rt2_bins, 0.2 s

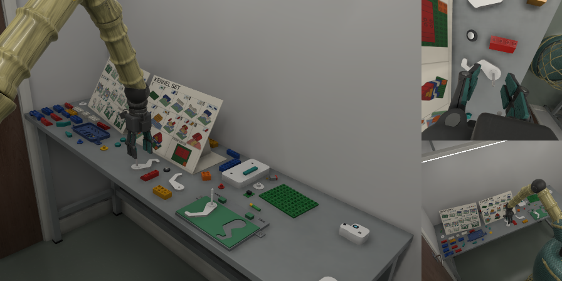R 739 -195 83, 0 0 -100, -94 35 0, 55. Base. Camera -354 -1053 781, 80 41 -43, 47 -88 3

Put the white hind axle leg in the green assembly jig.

0 126 129 127 128 128 127 212 128 128 128
